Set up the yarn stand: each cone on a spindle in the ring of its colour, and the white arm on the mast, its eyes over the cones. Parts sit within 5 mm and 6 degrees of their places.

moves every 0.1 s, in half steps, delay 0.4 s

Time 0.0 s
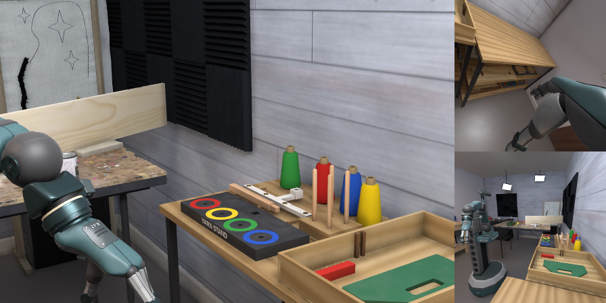C515 R460601426500600499588500452096t515488623i521606624m504606625e356542481

hold
R500498500
R500492500e500492500
R500484500e500484500
R500478500e500476500
R500472500e500468500
R500464500e500462500
R500456500e500458500
R500450500e500458500
R500450500e500458500
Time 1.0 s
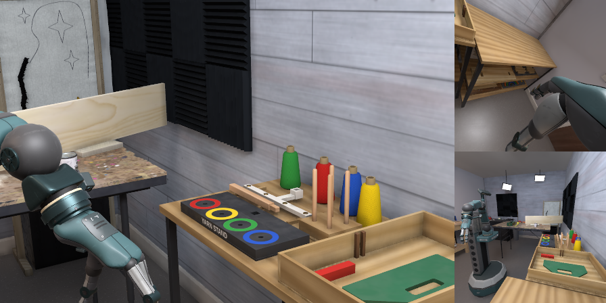C515 R460597426500600499588500452096t515488623i521606624m504606625e357537481

R500452500e500458500
R500456500e500458500
R500460500e500458500
R500460500e500458500
R500458500e500458500
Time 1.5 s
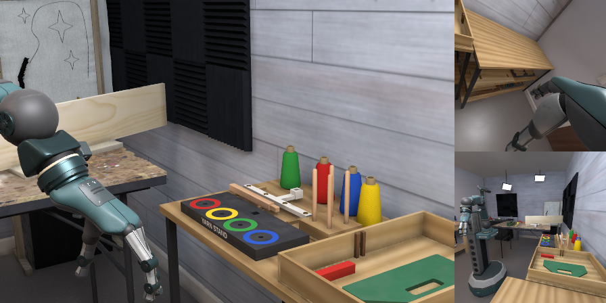C515 R460585426500600499588500452096t515488623i521606624m504606625e356528481

R500456500e500458500
R500458500e500458500
R500458500e500458500
R500460500e500458500
R500456500e500458500
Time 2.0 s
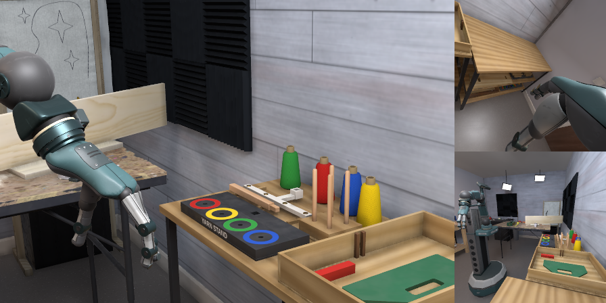C515 R460574426500600499588500452096t515488623i521606624m504606625e356517481

R500458500e500458500
R500460500e500458500
R500458500e500458500
R500458500e500458500
R500458500e500458500
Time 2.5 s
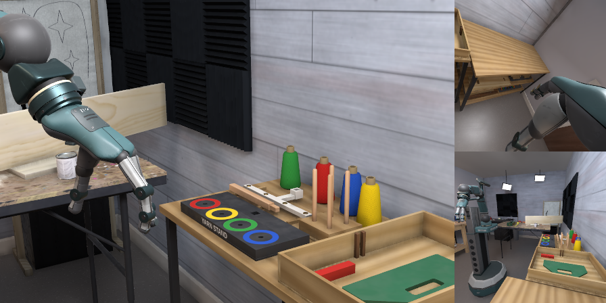C515 R460561426500600499588500452096t515488623i521606624m504606625e356503481

R500460500e500458500
R500458500e500458500
R500456500e500458500
R500456500e500458500
R500458500e500458500
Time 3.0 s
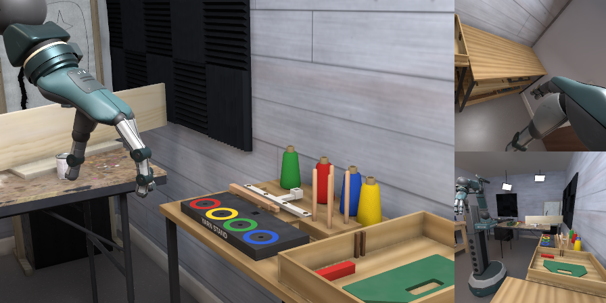C515 R460550426500600499588500452096t515488623i521606624m504606625e357492481

R500460500e500458500
R499458502e500458500
R499460502e500458500
R500460500e500458500
R500458500e500458500
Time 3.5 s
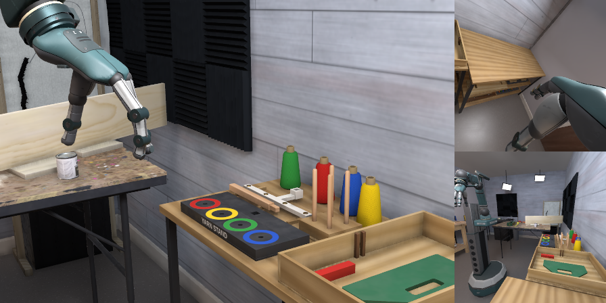C515 R460539426500600499588500452096t515488623i521606624m504606625e357482481

R500458500e500458500
R500458500e500458500
R500462500e500458500
R500470500e500458500
R500478500e500468500
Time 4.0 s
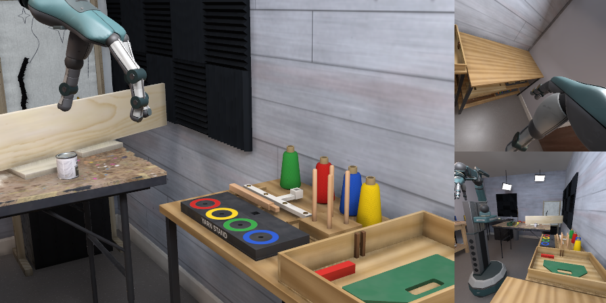C515 R460527426500600499588500452096t515488623i521606624m504606625e356469481

R500486500e500482500
hold
hold
R498502518500498500500
R498510541500494500500
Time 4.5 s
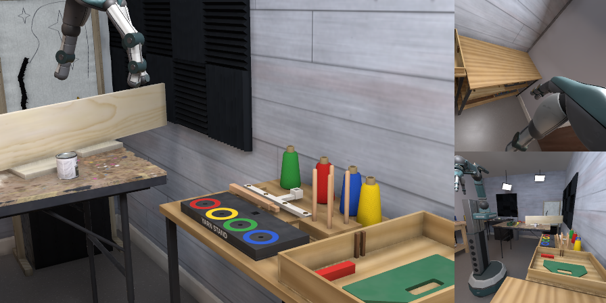C515 R460519426500600499588500452096t515488623i521606624m504606625e357460481

R495520572498488499500
R491528598499484497500
R488534615499482497500
R485536623501480498500
R481538625500478500500
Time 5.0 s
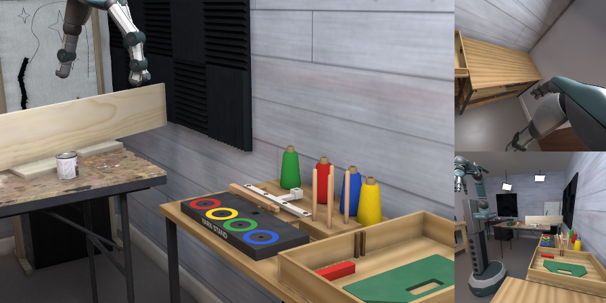C515 R460520432500600499589500454096t515488623i521606624m504606625e354458484

R478540626500478500500
R474542625501478498500
R470544625501478498500
R468544624501476498500
R465546624500474500500
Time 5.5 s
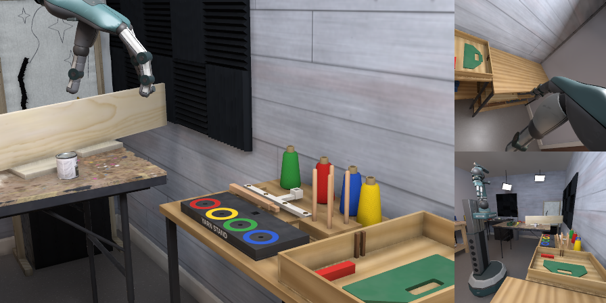C515 R456530462502600498596498472096t515488623i521606624m504606625e344453494

R462548622500474500500
R458548620503474499500
R457550619503474499500
R453550617503474499500
R450552618503472499500
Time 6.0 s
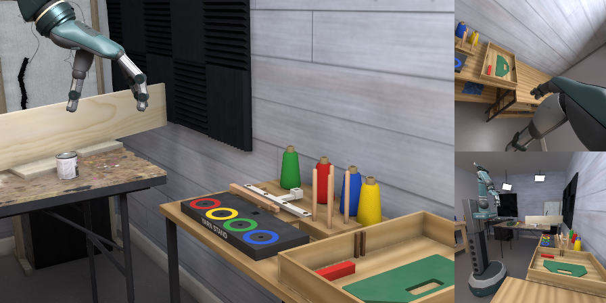C515 R448541491504600498600496492096t515488623i521606624m504606625e338452498

R449554617502470501500
R447554615502470501500
R446554613503470499500
R445554607503472499500
R449548598502474501500
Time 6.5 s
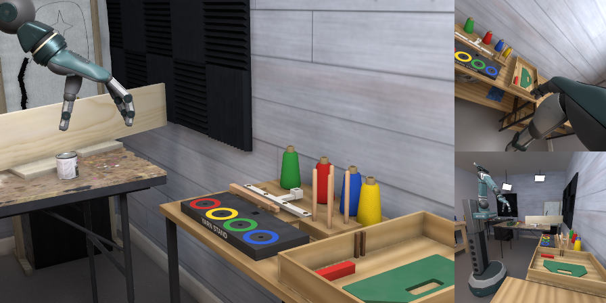C515 R436555521505600500599495516096t515488623i521606624m504606625e335451502

R461536577502480501500
R474526552502488501500
R487512529502494501500
hold
hold
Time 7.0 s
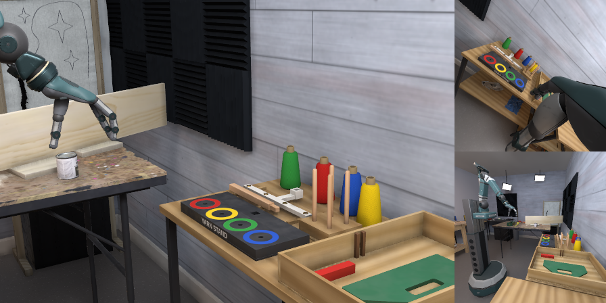C515 R422569548505600501591495541096t515488623i521606624m504606625e340453508

R499500502
hold
B505500501
B513500502
B523500503
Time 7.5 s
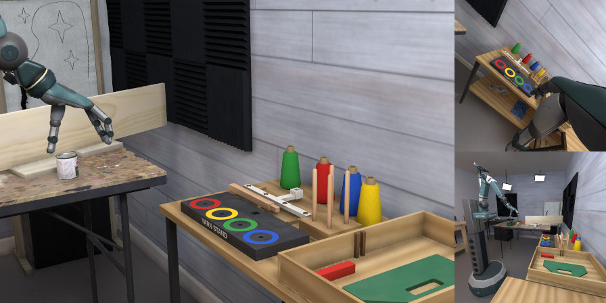C515 R418572554504600502588495546096t515488623i521606624m504606625e343453510

B533500504
B541500505
B549500506
B555500507
B561500507
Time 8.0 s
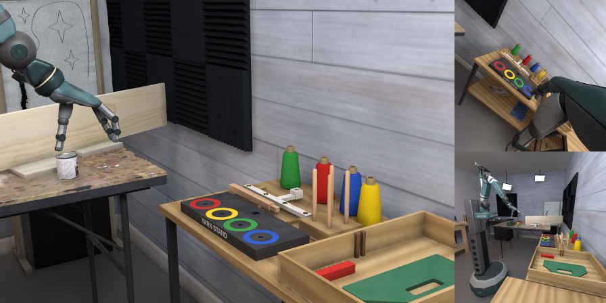C515 R424572561504600503588495547096t515488623i521606624m504606625e349453516

B565501508
B567501509
B569501507
B569500506
B568500507
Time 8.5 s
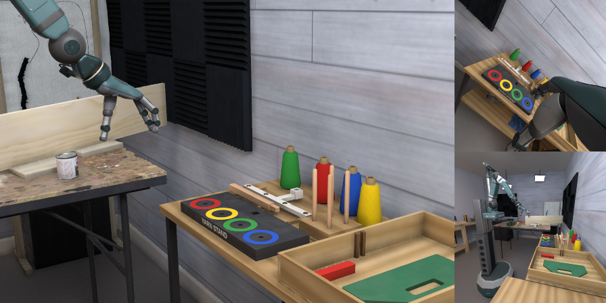C515 R443572581504600503587495549096t515488623i521606624m504606625e366453532

B565501508
B562501508
B556500506
B550500505
B542500505
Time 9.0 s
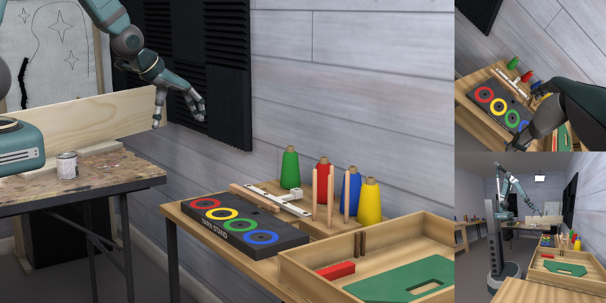C515 R469572609504600503586495551096t515488623i521606624m504606625e393453558

B534500504
B525500503
B516500503
hold
hold
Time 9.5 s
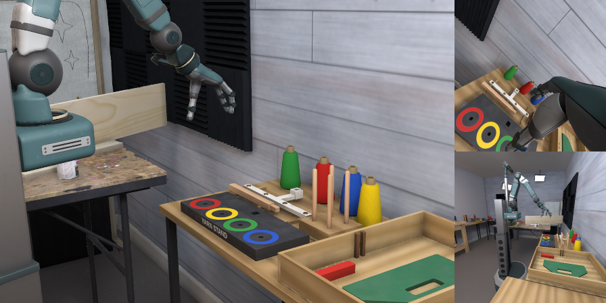C515 R488572632504600503584495553096t515488623i521606624m504606625e416453581

hold
Rm500499500 B501500500
Ri498500500m500485500
Ri496500500m500453485
Ri495500500m501444465
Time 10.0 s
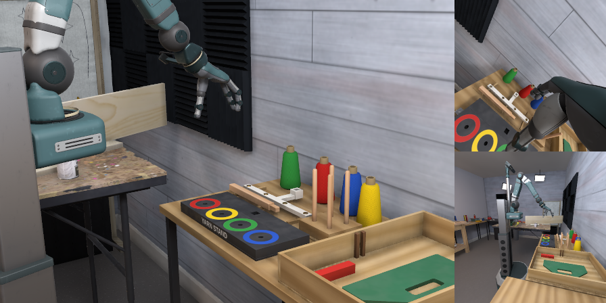C515 R490572635504600503584495554096t515488623i521606624m504606625e419453584

Ri496500500m502456453
Rm502480462
Rm501494481
Rm501498493
Rm500500498
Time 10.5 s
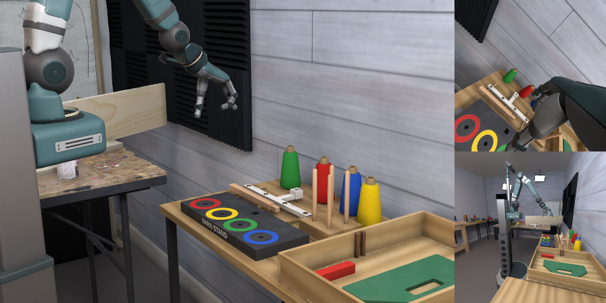C515 R490572635504600503584495554077t515488623i517605624m505555603e419453585

R504508501t500511501i500484501m500500499
R513522502
R528544506499502502500t500513501i500485501
R544568508t500512500i500488500
R554586511497502500500t500513500i500487500
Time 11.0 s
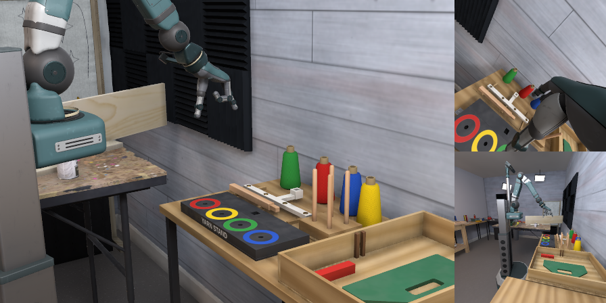C515 R491573635504600503584495554068t515490624i516602625m506544574e419454585

R562598511497502500500t500513500i500488500
R564600511497502500500t500512500i500488500
R564602511497502500500t500511500i500488500
R566604512t500509500i500489500
R567604510498502499500t500509500i500495500
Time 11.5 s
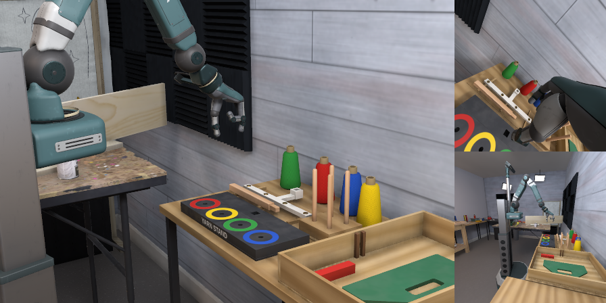C515 R501589638503600501585497553039t515508624i516580625m506544574e434460594

R564600508497502500500t500510500i500496500
R558592509t500505499i500493498m500500499
R548576509498500499500t500503500i500498500m500500501
R534552505t500506498i500493498m500500499
R519530502t501515496i502487496m500500497
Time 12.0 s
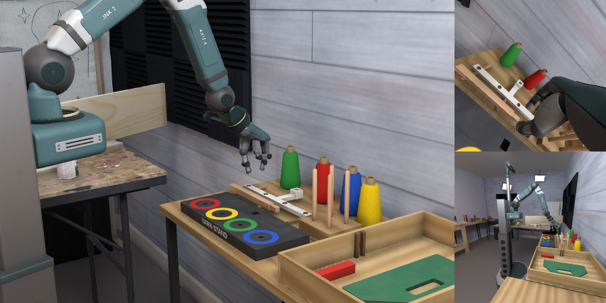C515 R520619641501600497586500551015t515524625i516566626m506543574e462487606

R508510499t500502500i500499500m500501500
Rt500505499i500497499m500500499
Rt499493503i498510503m500500502
R500500500
R500506500i499507502
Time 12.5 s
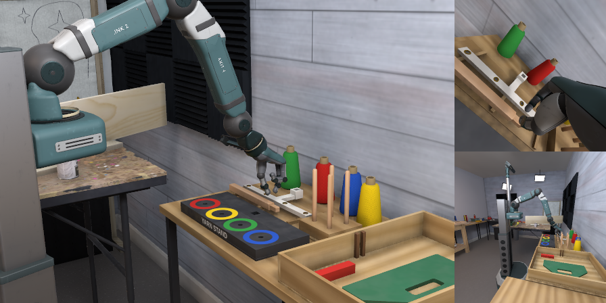C515 R527632642502600496586501551000t516535622i517554623m506543572e469500608

R501518498500500500500t500498500
R503532500
R501544498
R500544500
R500534500
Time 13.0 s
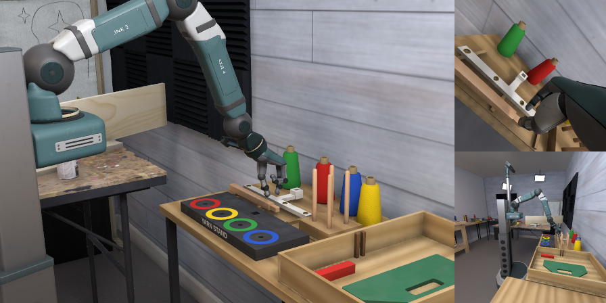C515 R528634642502600496586500551009t515530625i515563625m506544574e470502609

R498520499
hold
hold
hold
Rt500505500i500495500
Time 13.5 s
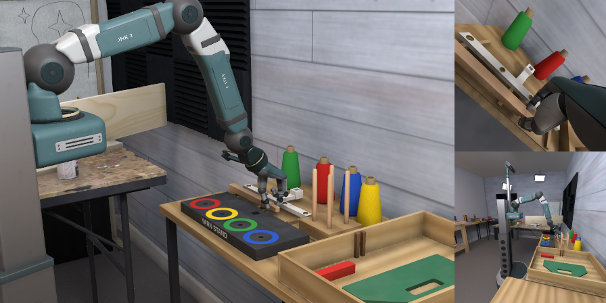C515 R528643642502600496586500551009t515530624i515563625m506544574e472509610

hold
Rt500505500i500494500
Rt500502500
Rt501503499i501496499
Rt501507498i501492497m500500497
Rt501511497i502490496
Rm500500497
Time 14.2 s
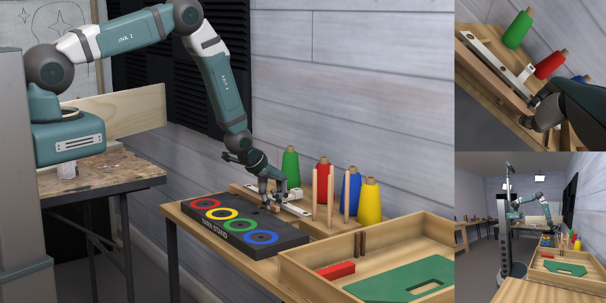C515 R528643642502600496586500551004t515533625i515560626m506544574e472510610

Rt501512497i502490497m500500497
Rt501511497m500500497
Rm500500497
hold
Ri501489496m500500497
R500498500
R500494500
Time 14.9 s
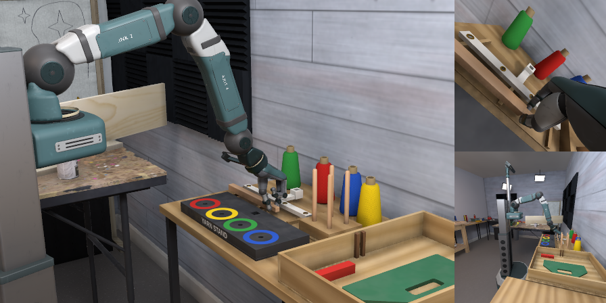C515 R528643642502600496586500551002t515534624i516558626m506544569e472510610

R498482503m500500497
R498466506
R494448511502500501500
R490430517m500501498
R486414529503500502500
